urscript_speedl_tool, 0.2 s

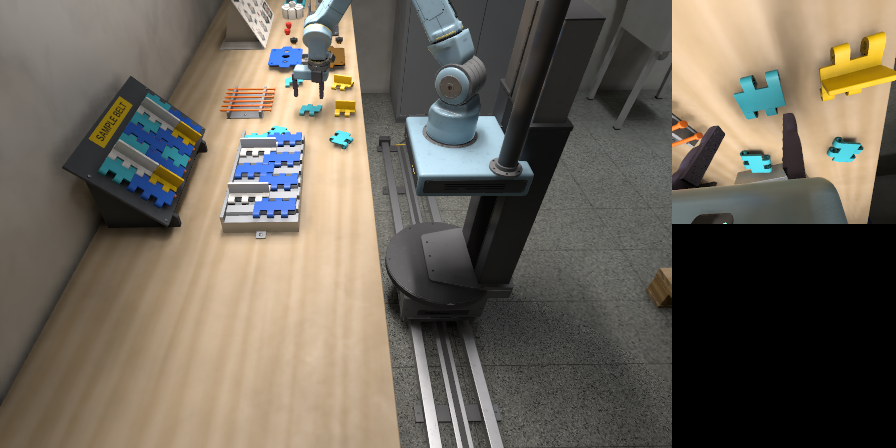R -58 668 1325, -1 100 0, 99 1 -17, 72. Base. Camera 738, -1 68 73, 100 1 0

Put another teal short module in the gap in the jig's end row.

speedl(in_tool([0.039, 0.015, 0.040, 0.00, 0.00, -0.19]), a=5)
rq_move(0)
set_base([0.000, 0.000, 0.00])
